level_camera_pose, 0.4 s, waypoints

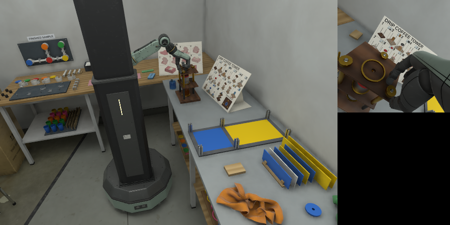R 59 626 1510, 0 100 0, 98 0 19, 11, tips 6 35 148, 34 76 151, 8 54 84, -13 50 74. Base. Camera 885, -4 54 84, 100 7 0
R515656628500600500598500519011t500500500i500500500m500500500r500500500 B500500500

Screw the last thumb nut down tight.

R515656628500600500598500519000t501513499i500487498
